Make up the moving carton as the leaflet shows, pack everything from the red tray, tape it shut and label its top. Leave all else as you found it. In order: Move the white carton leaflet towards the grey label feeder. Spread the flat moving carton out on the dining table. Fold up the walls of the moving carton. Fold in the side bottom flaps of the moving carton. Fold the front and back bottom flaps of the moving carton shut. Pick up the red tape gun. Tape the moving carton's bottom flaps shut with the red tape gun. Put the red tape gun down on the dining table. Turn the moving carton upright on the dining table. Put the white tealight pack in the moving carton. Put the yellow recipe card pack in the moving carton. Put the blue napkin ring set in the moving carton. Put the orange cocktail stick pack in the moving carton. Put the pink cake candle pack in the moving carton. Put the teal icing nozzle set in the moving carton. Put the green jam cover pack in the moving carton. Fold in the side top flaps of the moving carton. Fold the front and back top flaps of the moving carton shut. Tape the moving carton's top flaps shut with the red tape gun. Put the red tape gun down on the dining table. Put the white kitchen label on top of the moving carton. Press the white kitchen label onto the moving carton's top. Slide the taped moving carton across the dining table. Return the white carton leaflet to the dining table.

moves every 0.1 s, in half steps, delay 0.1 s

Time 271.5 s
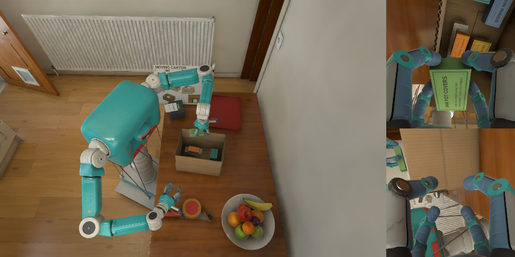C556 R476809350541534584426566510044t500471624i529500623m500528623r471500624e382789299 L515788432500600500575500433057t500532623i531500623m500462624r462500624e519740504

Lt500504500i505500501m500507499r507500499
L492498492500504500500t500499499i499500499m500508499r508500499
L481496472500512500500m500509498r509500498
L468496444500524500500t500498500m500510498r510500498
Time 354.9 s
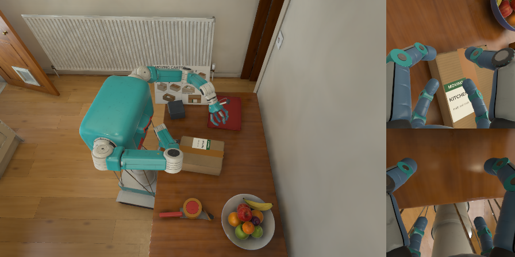C556 R459833423508600498419506442100t500443623i556500623m500557623r443500623e476748364 L545778445544573448530433432049t500531623i531500623m500469623r469500623e489767531

R524506496
R530498496
R533496494501500498500 L496496507500502500500
R545496494497500487500 L481484540504510499500
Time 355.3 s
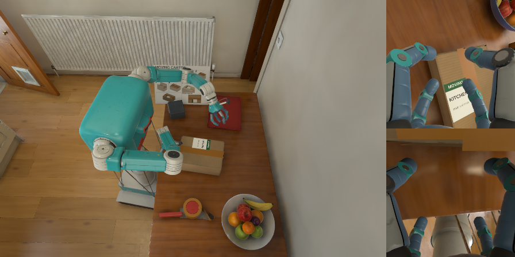C556 R465835423508600499419506442100t500443623i556500623m500557623r443500623e477748361 L545778445544573448530433432049t500531623i531500623m500469623r469500623e489767531

R560498492497500474500 L465472575506520500500
R567498491496500468500 L458468592506524500500
R569496490494500467500i502500500 L456468594508526500500
R567496489494500469500 L456466592509526498500
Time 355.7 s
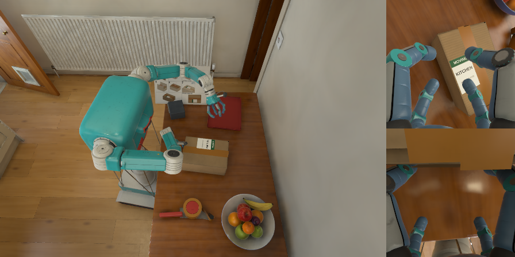C556 R478835420527596496421519441099t500444623i556500623m500557623r443500623e477745363 L538772461537575445520436426049t500531623i531500623m500469623r468500623e481761547

R569498490496500470500 L458466592507524498500
R567498489496500468500 L458468592507524498500
R567496489496500468500 L458468592509526498500
R563496490495500472500 L458468592509526498500
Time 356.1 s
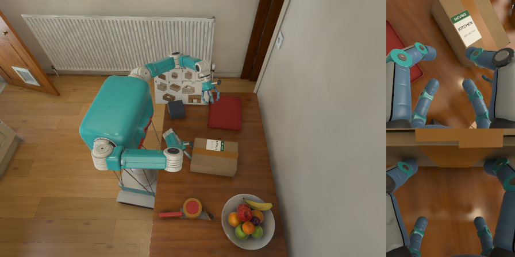C556 R494835418548587493428535440099t500444623i556500623m500557623r443500623e477745365 L528766481528578444504440420049t500531623i531500623m500469623r468500623e468753561

R554498492496500476500 L458470592507524498500e440476544
R543498493497500481500t500498501i502500500 L458474594507524498500e440482538
R526492495497500487500 L458478594507524496500
R485466502498500491500t500498500i502500499 L457484596507524496500
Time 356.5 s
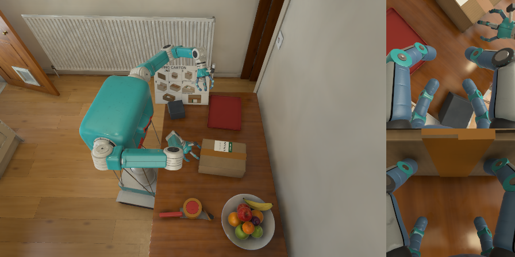C556 R505835416561579490434544439099t500444623i556500623m500557623r443500623e477746366 L520760499520580444490444417049t500531623i531500623m500469623r468500623e458750569

R446438508 L455492596505526495500
R442414509t500500499i500500499 L455498598505526495500
R458402503t500501500i499500501 L457502598507524496500
R471402486i499500501 L457504598507524496500e453514512
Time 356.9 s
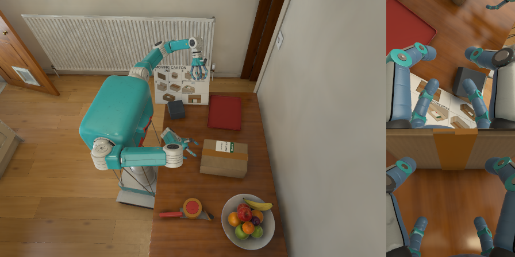C556 R497820417564576490436546439101t500442623i557500623m500557623r443500623e477734366 L509758522511582444470450419049t500531623i531500623m500469623r468500623e443749575

R481410464 L457506596506524493500e446494514
R497432435 L455506598506524493500e439472517
R510460409 L455504598506524493500e444464514
R516478396 L457506596506524493500e452466510
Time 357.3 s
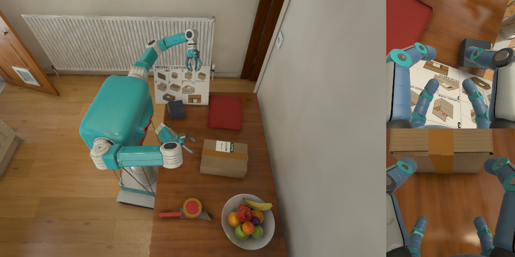C556 R494803407564576490436546439100t500443623i557500624m500557623r443500623e476721352 L500760544505584446453455424049t500531623i531500623m500469623r468500623e430746578

R519482393 L457506596504524493500
R518484395 L455506598504524493500
R518484395 L455510598504524493500
R518482395 L458522592504522493500
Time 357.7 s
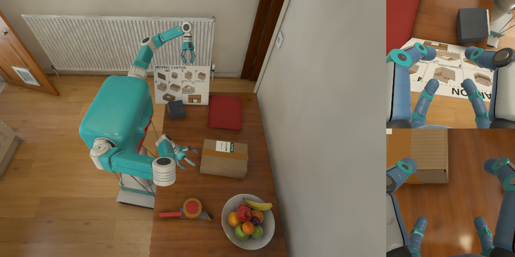C556 R498800384564577490435546439100t500443623i557500624m500557623r443500623e467715329 L490761565500585448437460434049t500531623i531500623m500469623r468500623e425745579

R519484393 L461536583504520493500
R518484395 L475550553504510495500
R518482395 L490556520503502497500
R520482396498500499500 L497536503
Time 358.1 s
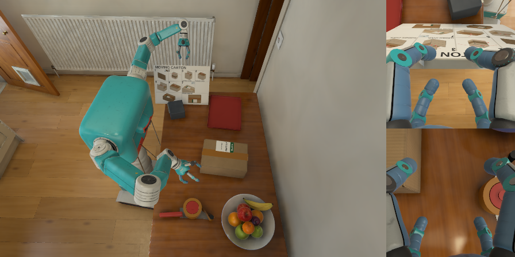C556 R502797361563577490435546439100t500443623i557500624m500557623r443500623e451710310 L484770579498586449428464440049t500531623i531500623m500469623r468500623e420746579

R519484393 Le474438503
R517484393 L500500500501498498500
R518482395
R518482395e428506460 Le481426503
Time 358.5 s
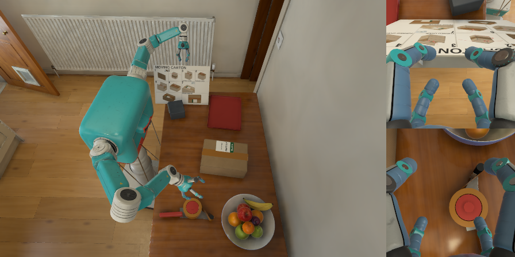C556 R506794337564577490435546439100t500443623i557500624m500557623r443500623e434707298 L484773579500587450428465440049t500531623i531500623m500469623r468500623e419747579

R518484395e435508466
R515484392e446502477 L499496498
R516482403 L500496500500500500500
R511486443
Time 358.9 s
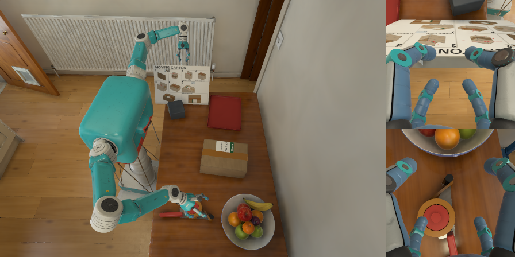C556 R509791314564577490435546439100t500443623i557500624m500557623r443500623e422707293 L484773579499587450428465440049t500531623i531500623m500469623r468500623e417738579

R503494480
L498498499
hold
hold
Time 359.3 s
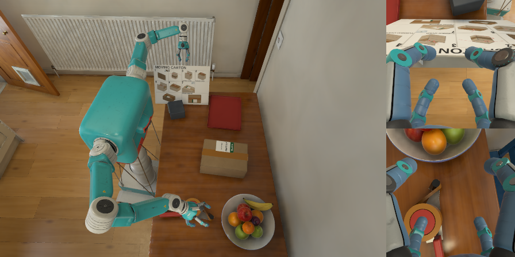C556 R510790309564576490436546439100t500443623i557500624m500557623r443500623e422707293 L484773579499587450428465440049t500531623i531500623m500469623r468500623e417738579

hold
L494514492
R500498500 L490530485
L489536480500502500500
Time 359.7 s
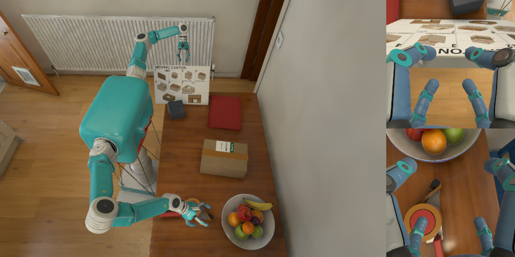C556 R510790310564576490435546439100t500443623i557500624m500557623r443500623e422707293 L483776578499587450428465440049t500531623i531500623m500469623r468500623e415740579

L491536479
L497532481
L499528481t500497500i496500500m500504500r504500500
L500524484t500496500i495500500m500505500r505500500
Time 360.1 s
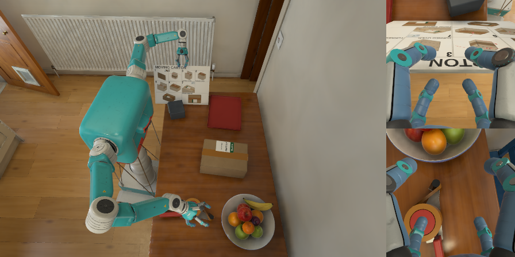C556 R511790310564576490435546439100t500443623i557500624m500557623r443500623e422707293 L482784574499587450428465441049t500531623i531500623m500469623r469500623e413743579

L497522487t500496500i495500500m500505500r505500500
L498512493t500496500i496500500m500504500r504500500
Lt500492498i488500496m500512496r512500496
Lt500498500i498500500m500502500r502500500
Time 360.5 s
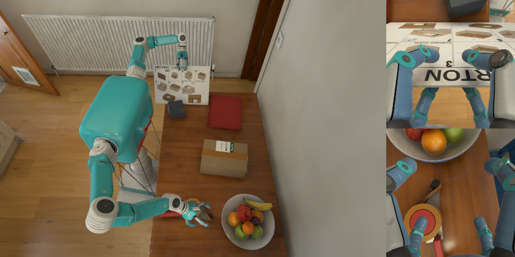C556 R511790310564576490435546439100t500443623i557500624m500557623r443500623e422707293 L482788571499587450428465441038t500526623i526500623m500475623r474500623e412745579

Lt500494498i490500497m500510497r510500497
Lt500500501i501500502m500499502r499500502
Lt500498501i498500501m500502501r502500501
Lt500498502i499500502m500501502r501500502
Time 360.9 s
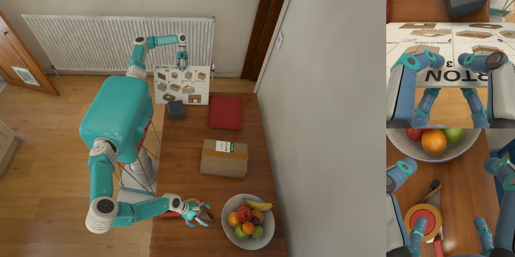C556 R511790310564576490435546439100t500443623i557500624m500557623r443500623e422707293 L482788571499587450428465441027t500521622i519500622m500481622r481500622e412745579

Lt500496501i496500501m500504501r504500501
Lt500495500i496500500m500504500r505500500
Lt500494500i495500500m500505500r506500500
Lt500495500i494500500m500506500r506500500
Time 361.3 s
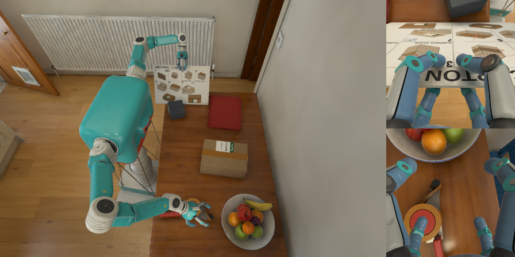C556 R511790310564576490435546439100t500443623i557500624m500557623r443500623e422707293 L482788571499587450428465441021t500518623i517500623m500483623r483500623e412745579

Lt500495500i495500500m500505500r505500500
Lt500495500i494500500m500506500r506500500
Lt500495500i494500500m500506500r506500500
Li496500500m500506500r506500500
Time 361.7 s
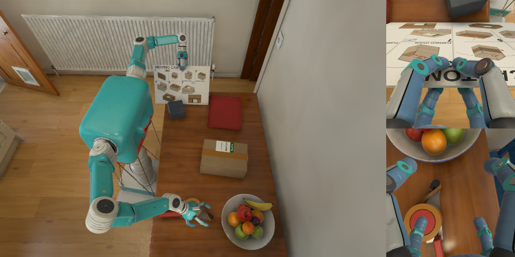C556 R511790310564576490435546439100t500443623i557500624m500557623r443500623e422707293 L482788571499587450428465441008t500511624i511500624m500490624r490500624e412745579

Lt500492496i488500494m500511494r512500494
Lt500480486i471500478m500528478r528500477
Lt500471474i461500459m500538459r539500458
Lt500470473i460500455m500539456r539500455
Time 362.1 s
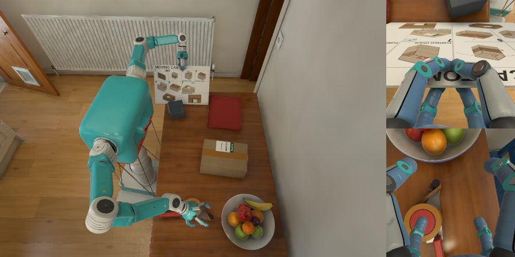C556 R511790310564576490435546439100t500443623i557500624m500557623r443500623e422707293 L482788571499587450428465441001t500508623i508500623m500493623r493500623e412745579

Li461500457
Lt500472475r539500456
hold
hold
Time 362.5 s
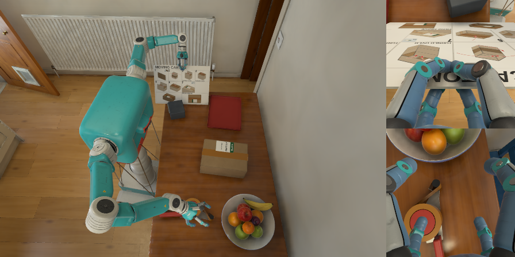C556 R511790310564576490435546439100t500443623i557500624m500557623r443500623e422707293 L482788571499587450428465441000t500507622i508500623m500493623r493500623e412745579

R498494499 L500492500
R498482499e499490498 L500482500e502502499
R498468499e497480495 L498466499e502498499
R500456500e495470495 L498454499e502486499
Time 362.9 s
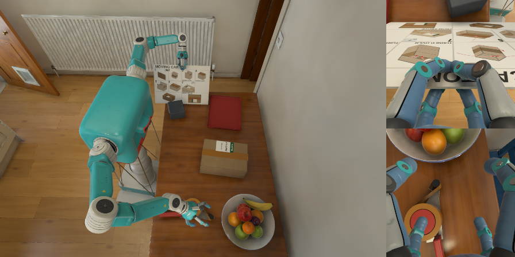C556 R511787310564576490436546439100t500443623i557500624m500557623r443500623e421705292 L482785571499587450428465440000t500507622i508500623m500493623r493500623e412744579

R498446499e491466495 L498444499e504476499
R498448499e491466495 L500444500e504472499
R498456499e497468497 L498454499e502472499
R498458499e497470497 L500456500498500499500e502470499
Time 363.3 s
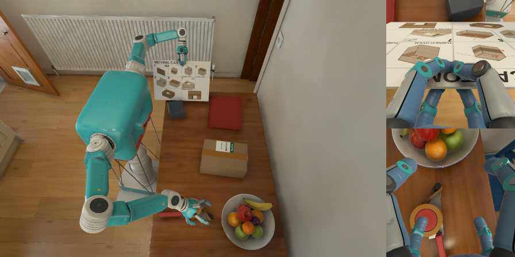C556 R510778310564576490436546439100t500443623i557500624m500557623r443500623e420699292 L482776571499587451428465440000t500507622i508500623m500493623r493500623e413740579

R500458500e497470497 L500456500e502470499
R500462500e499472496 L498460501e502472499
R500456500e497470495 L498456499e502468499
R498456499e495472495 L500454500e502466499
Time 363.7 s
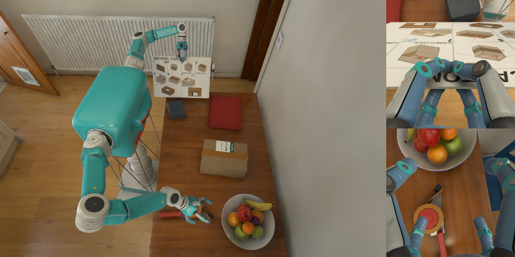C556 R511768310564576490435546439100t500443623i557500624m500557623r443500623e419691291 L482766571499587450428465441000t500507622i508500623m500493623r493500623e413732578

R498464499e497476495 L498462499e502470499
R498478499e500486494 L498476499e501480498
Re499500496 Le503494497
hold
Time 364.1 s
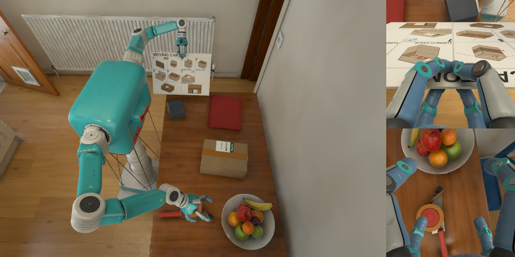C556 R510762310564576490435546439100t500443623i557500624m500557623r443500623e418687289 L482760571499587450428465441000t500507622i508500623m500493623r493500623e414727578

hold
hold
hold
R498496499 L502490463498512499500e498468506
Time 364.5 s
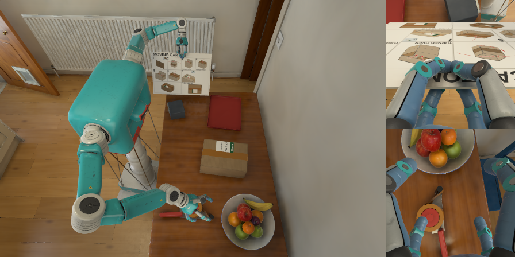C556 R511762310564576490436546439100t500443623i557500624m500557623r443500623e418688289 L482760571499587450428465441000t500507622i508500623m500493623r493500623e414728578

L505486422498526501500e504442509
L505486404499536502500e523456506
L507486407498540499500e534472503
L508488409498546499500t500473476i461500456r539500455e548476501
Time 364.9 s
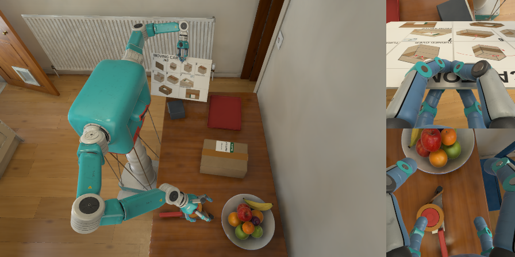C556 R510762309564576490436546439100t500443623i557500624m500557623r443500623e418688289 L482758558490587451419464454000t500507622i508500623m500493623r493500623e416720579

L508490409498550499500e561468498
Re500500500 L508492411498550499500e566470495
L507494413498550499500e573478491
L507494421498548499500e570478488
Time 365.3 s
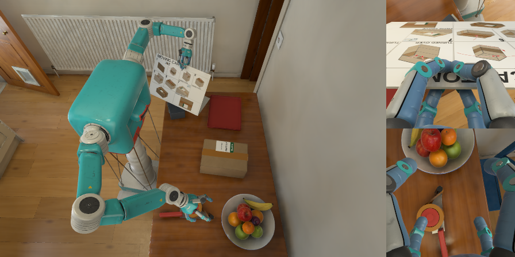C556 R510762310564576490436546439100t500443623i557500624m500557623r443500623e418688289 L484757538473587458408464486000t500507622i508500623m500493623r493500623e428713579

L505496429498544499500e571488484
L503496426498544499500e574526479
L506494419498548499500
L507496413498552499500e596560458
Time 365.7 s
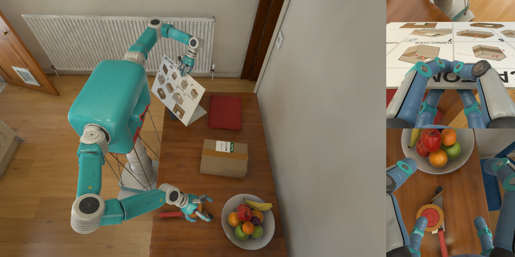C556 R510762309564576490436546439100t500443623i557500624m500557623r443500623e418688289 L485757521460587470408464518000t500507622i508500623m500493623r493500623e444712575

L508494409498552499500e602532447
L507494407500548500500e602510439
L505494406500544500500e597498431
L504494408498540499500e591488425
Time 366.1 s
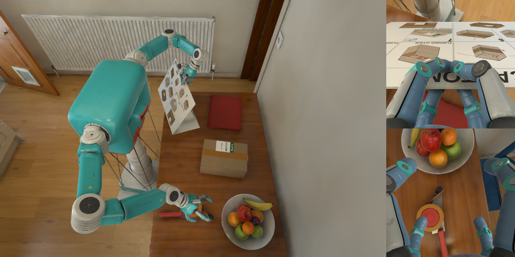C556 R510762310564576490435546439100t500443623i557500624m500557623r443500623e418688289 L487757500451586489424464554000t500507622i508500623m500493623r493500623e471721560

L506494408498536499500e584488419
L504496408498526499500e574486419
L504496408500512500500e561496421
L504494408e550510422
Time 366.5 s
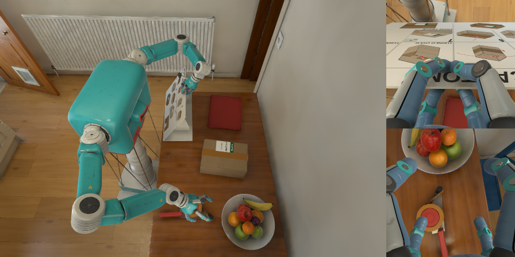C556 R511762309564576490435546439100t500443623i557500624m500557623r443500623e418688289 L488757479450587500439464571000t500507622i508500623m500493623r493500623e487719543

L504496408e544508421
L504496410498500501500t500473477m500539455e539490424
L504494408e536484421
L504496408500500500500
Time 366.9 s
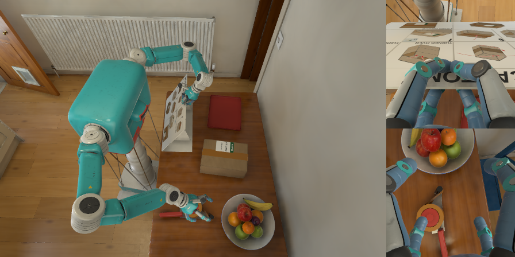C556 R511762310564576490435546439100t500443623i557500624m500557623r443500623e418687289 L489757462450586500439464571000t500507622i508500623m500493623r493500623e494719530

L504496410
L504496410
L504496410
L504496410
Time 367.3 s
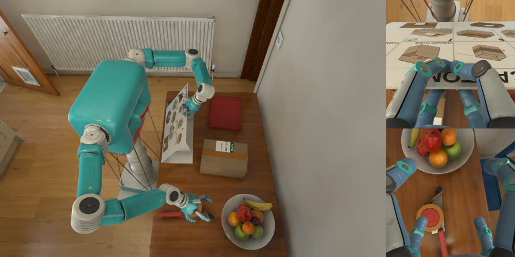C556 R511762310564576490436546439100t500443623i557500624m500557623r443500623e418688289 L491757441450586501439464571000t500507622i508500623m500493623r493500623e500718511

L504496408
L504498410
L502502409
L503522422
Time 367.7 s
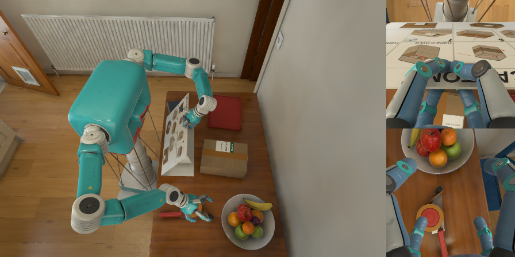C556 R511762309564576490435546439100t500443623i557500624m500557623r443500623e418688289 L492758421450586501439464571000t500507622i508500623m500493623r493500623e500718490

L502548440
L501570465
L499582487
L498564499
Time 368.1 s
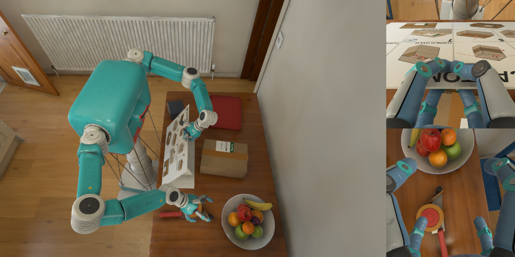C556 R511762309564576490435546439100t500443623i557500624m500557623r443500623e418688289 L493768408450586501439464571000t500507622i508500623m500493623r493500623e497722476

L498526501
Lt500474478
hold
hold
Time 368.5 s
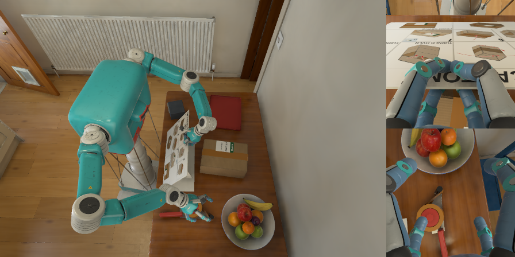C556 R511762310564576490436546439100t500443623i557500624m500557623r443500623e418688289 L493777408450587500439465571000t500507622i508500623m500493623r493500623e495726475

L498502493
L496512482499498502500
L495520480
L495522486
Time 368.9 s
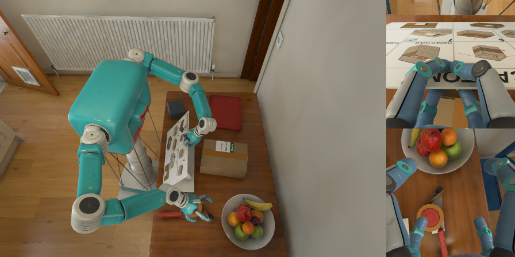C556 R511762309564576490436546439100t500443623i557500624m500557623r443500623e418688289 L493779405450586500439464571000t500507622i508500623m500493623r493500623e494727472

L495522495500498500500
L498518499
L498516499
L498514499
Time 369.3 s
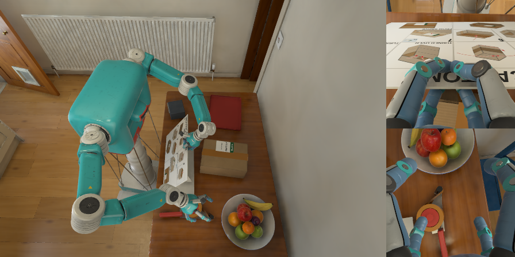C556 R511762310564576490435546439100t500443623i557500624m500557623r443500623e418688289 L492784404450586499438465570000t500507622i508500623m500493623r493500623e493730471

L498510499
hold
hold
hold
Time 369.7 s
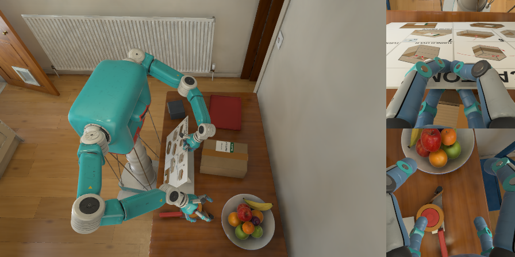C556 R511762310564576490435546439100t500443623i557500624m500557623r443500623e418688289 L492787404450586499438465570000t500507622i508500623m500493623r493500623e492731470

L498498501
L498504501
L499508502
L500508500
